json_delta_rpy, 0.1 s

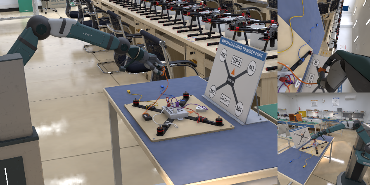R 53 -739 173, -52 -56 -65, 72 -69 1, 3, tips 18 33 107, 18 57 109, 6 46 62. Base. Camera -1737 33 705, 90 -32 -30, -36 -93 -6

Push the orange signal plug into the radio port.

{"arm": {"position": {"x": -0.4, "y": -0.3, "z": 0.1}, "grip": 0.00}, "base": {"forward": 29.6, "left": -0.5, "turn_left": -2.3}}
